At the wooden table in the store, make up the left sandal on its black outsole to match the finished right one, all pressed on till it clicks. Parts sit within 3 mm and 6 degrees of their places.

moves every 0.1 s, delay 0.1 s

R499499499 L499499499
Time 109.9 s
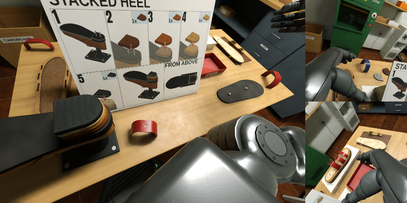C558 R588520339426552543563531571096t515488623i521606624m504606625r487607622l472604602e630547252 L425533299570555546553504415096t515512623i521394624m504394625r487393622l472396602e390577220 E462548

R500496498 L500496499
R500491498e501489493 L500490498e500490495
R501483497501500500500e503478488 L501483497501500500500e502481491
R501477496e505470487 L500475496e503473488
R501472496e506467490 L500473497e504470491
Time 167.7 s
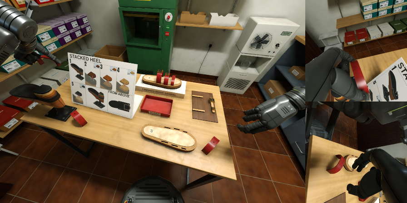C548 R588594307473591532423500436039t515520625i524573625m506574625r490540566l479539560e638551237 L386563364505590542599502485057t514503625i515405627m507455563r490457556l478458551e375552275 E500546

L554502478499518499500
L554503478499518500500
L554503478500518500500e501501501
L554503478500518499500t502475501e502500503
L554504478499518499500e504499506
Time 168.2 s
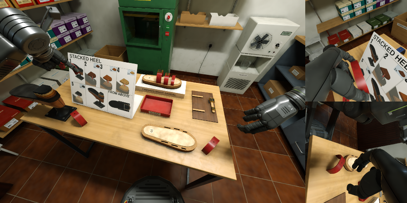C548 R588594307473591532423500436039t515520625i524573625m506574625r490540566l479539560e638551237 L413565354517591539590502456057t514503625i515405627m507455563r490457556l478458551e375553275 E500546

L553504479499518500500e508500511
L553504479500517500500e508500512
L553506479500517499500
L553507479500518499500
L553507479499518500500
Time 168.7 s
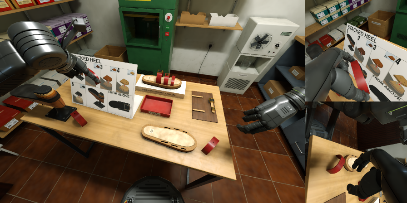C548 R588594307473591532423500436039t515520625i524573625m506574625r490540566l479539560e638551237 L440568344528591532573502432057t515503625i515405627m507455563r490457556l478458551e379554281 E500546

L553508479499518500500
L552509479500517500500
L553510479500518500500e523503523
L552510479500517500500e527502524
L552510479500517499500e529503523
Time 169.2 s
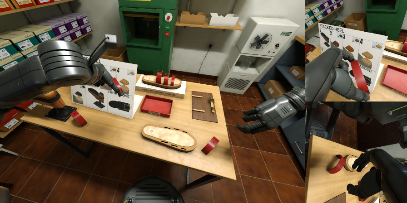C548 R588594307473591532423500436039t515520625i524573625m506574625r490540566l479539560e638551237 L468572333535591522549502413057t515503625i515405627m507455563r490457556l478458551e391556293 E500546

L552512479500517499500
L551513480500517500500
L550515480500517500500
L550517480500517500500
L550519480500517499500e536510516
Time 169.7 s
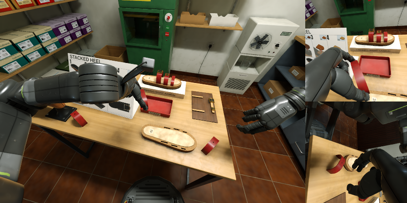C548 R588595307473591532423500436039t515520625i524573625m506574625r490540566l479539560e638551237 L494579323540591511522502402057t515503625i515405627m507455563r490457556l478458551e407561304 E500546

L549520480500516499500
L548523480500516500500
L547525481500515500500
L545530482500515500500
L542534483500514499500e530519502
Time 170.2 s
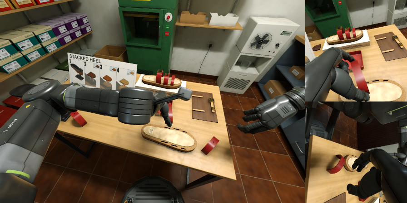C548 R588594307473591532423500436039t515520625i524573625m506574625r490540566l479539560e638551237 L519591313541591500495502400057t515503625i515405627m507455563r490457556l478458551e425567310 E500546

L537540485500512499500e525522499
L531545487500510499500e521525496
L522549491500507499500e513529493
L513550495500505500500e505528492
L505541498e501523492
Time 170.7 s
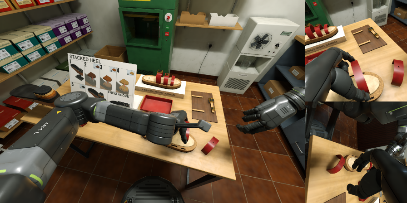C548 R588595307473591532423500436039t515520625i524573625m506574625r490540566l479539560e637551237 L535613307540591492477502403057t515503625i515405627m507455563r490457556l478458551e434580308 E500546

L500529499e499517493
L498515500e498509496
hold
hold
L499499500
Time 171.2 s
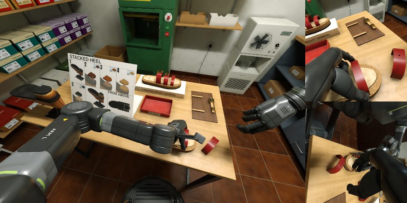C548 R588594307473591532423500436039t515520625i524573625m506574625r490540566l479539560e637551237 L536623306540591492476502403057t515503625i515405627m507455563r490457556l478458551e433584306 E500546

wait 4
L498499500
hold
hold
hold
L499500500
L500501498502500499500
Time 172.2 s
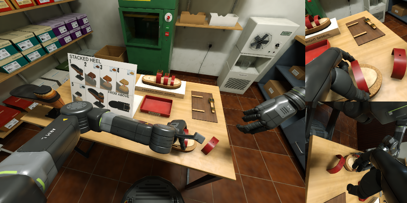C548 R588594307473591532423500436039t515520625i524573625m506574625r490540566l479539560e637551237 L536623306540591492476502403057t515503625i515405627m507455563r490457556l478458551e433584306 E500546

L500503497503500499500
L499504497
L499505499
L499506500
L499507499
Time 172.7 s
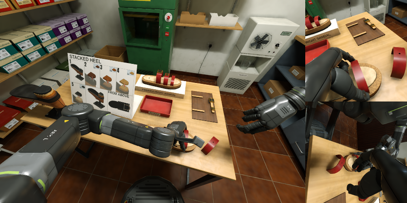C548 R588594307473591532423500436039t515520625i524573625m506574625r490540566l479539560e637551237 L536626306541591494476505403057t516503625i515405627m507455563r490457556l478458551e433586305 E500546

L499506499t499476501
L499504499
L499503499
L499505499
R499499500 L499506499
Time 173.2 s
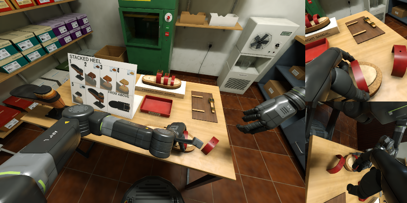C548 R588594307473591532423500436039t515520625i524573625m506574625r490540566l479539560e638551237 L536628306541591494476505403058t515503625i515405627m507455563r490457556l478458551e433588305 E500546

L499507499
L499508499
L499510499
L499499500500500500500
Lt500474500i501524501
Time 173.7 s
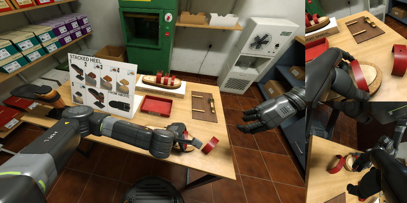C548 R588594307473591532423500436039t515520625i524573625m506574625r490540566l479539560e638551238 L536628306541591494476504403057t516502625i515405626m507455563r490457556l478458551e433588305 E500546

hold
hold
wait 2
L499499499501500500500t500480501i501519501
L499498499t500492501i500507501
Lt500501500i500499500
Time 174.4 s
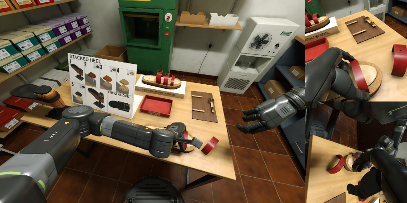C548 R588594307473591532423500436039t515520625i524573625m506574625r490540566l479539560e637551237 L536628306541591494476504403057t516502625i515404626m507455563r490457556l478458551e433588304 E500546

L499498500t500502500
L499493500t500502500i500499500
L499485501t500502500i500499500
L497469504499497498500t500505499i500496499m500500501r500500501l500500501e500486507
L495455509497494495500t500507499i500495499m500501505r500501504l501502503e497480508
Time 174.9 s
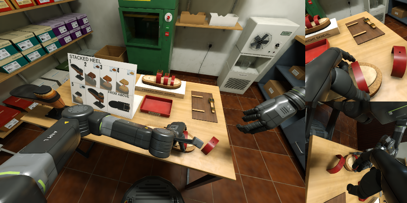C548 R588594307473591532423500436039t515520625i524573625m506574625r490540566l479539560e637551237 L536624306541591494476505403062t516505625i515401626m507455563r490457556l478458551e433586306 E500546

L489448517496490493500i500495499m500500506r501503505l501503504e491479507
L483450523495487492500i500496499m500500506r500502506l500501504e487482505
L474458529496484494500t499501500m500500506r500500504l500500503
L469466531498482495500m500501505r500500504l500500503
L463475531500480498500r500500502
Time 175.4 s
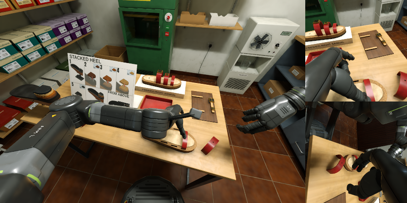C548 R588594307473591532423500436039t515520625i524573625m506574625r490540566l479539560e637551237 L528601316552586499497500400072t515512623i515395624m507456571r490459563l478460557e425577307 E500546

L458481530501479500500m500500502r500500502
L454488528501480502500r500500502l501500501e477489496
L451493526501481503500l501500501e475489494
L448496524501481503500e472492492
L446499521501482503500e471495489
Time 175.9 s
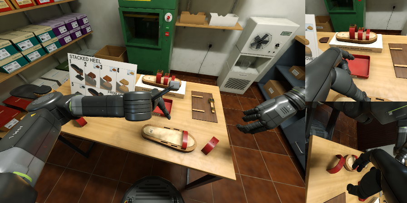C548 R588595307473591532423500436039t515520625i524573625m506574625r490540566l479539560e638551237 L506594331548586517531502405072t515512623i515395624m506456574r490460566l479461559e413573304 E500546

L445502518500484503500e468497485
L443503516499485502500e465497481
L443505512499486501500e462498477
L442506510499488500500e459498472
L441506507498489500500e459497468
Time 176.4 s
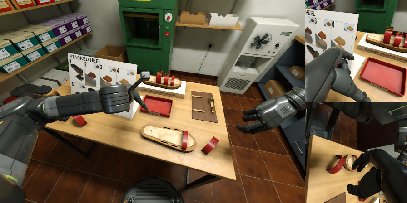C548 R588595307473591532423500436039t515520625i524573625m506574625r490540566l479539560e638551237 L479596339540587528554502416072t515512623i515395624m506456574r490460566l479461559e395572294 E500546

L440507505497490499500e459496464
L441506502498491498500e461493460
L442507500498492497500e461491455
L441505498498493498500e464487452
L440506496498493498500
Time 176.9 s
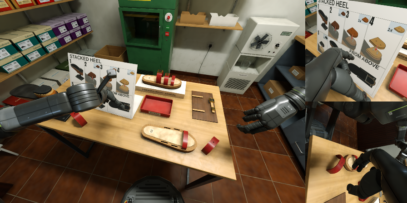C548 R588594307473591532423500436039t515520625i524573625m506574625r490540566l479539560e638551237 L450599341538587531567497426072t515512623i515395624m506456574r490460566l479461559e375568273 E500546

L441504495498493499500
L441505493498494499500
L442504491499494500500
L442505489499494502500
L444507488500494504500
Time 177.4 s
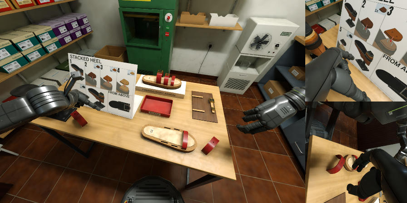C548 R588594307473591532423500436039t515520625i524573625m506574625r490540566l479539560e638551237 L421602337536588532575494434072t515512623i515395624m506456574r490460566l479461559e365559248 E500546

L445511488500493505500
L454522490500494506500
L466531492500496505500
L481533495500498503500
L493526499
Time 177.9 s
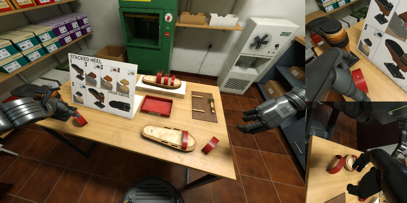C548 R588594307473591532423500436039t515520625i524573625m506574625r490540566l479539560e638551238 L398612332525590535580501440072t515512623i515395624m506456574r490460566l479461559e363553236 E500546

L500516501
hold
hold
hold
hold
hold
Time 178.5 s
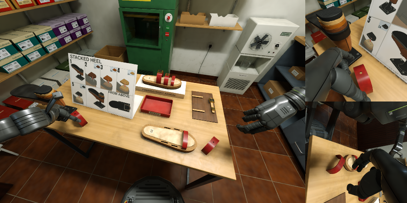C548 R588594307473591532423500436039t515520625i524573625m506574625r490540566l479539560e638551238 L397617332525590535581501441072t515512623i515395624m506456574r490460566l479461559e363554237 E500546

hold
L501499501
hold
L500500501
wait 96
L499505503499500501500t500497501i500505502
L498511504t500496501i500503501
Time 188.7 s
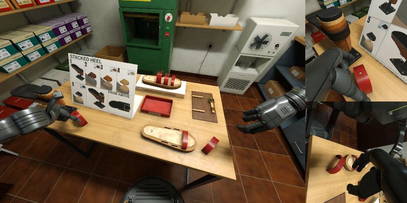C548 R588594307473591532423500436039t515520625i524573625m506574625r490540566l479539560e638551238 L397617332525590535581501441071t515512623i515395624m506456574r490460566l479461559e363555237 E500546

L498516504
L498517503
L499516501
L499513500
L500507500
